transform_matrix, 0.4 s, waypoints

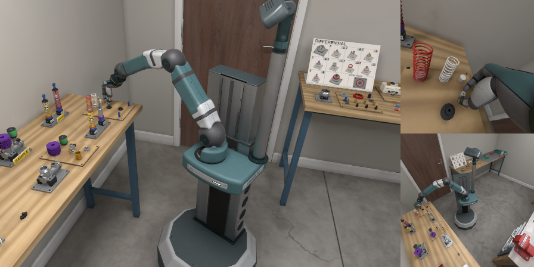R 81 -670 17, 16 -3 -99, -21 -98 0, 8, tips 15 30 125, 15 63 125, 6 44 74. Base. Camera 968 582 790, -68 -49 -54, -61 79 6
matrix: 0.965 -0.210 0.156 0.081 -0.208 -0.978 -0.030 -0.670 0.159 -0.003 -0.987 0.017; gripper: 0.008; thumb: 0.015 0.030 0.125; index: 0.015 0.063 0.125; middle: 0.006 0.044 0.074
base: 0.000 0.000 0.000

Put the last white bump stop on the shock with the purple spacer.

matrix: 0.965 -0.212 0.153 0.082 -0.210 -0.977 -0.031 -0.670 0.156 -0.002 -0.988 0.015; gripper: 0.000; thumb: 0.015 0.035 0.125; index: 0.015 0.060 0.125; middle: 0.006 0.043 0.075
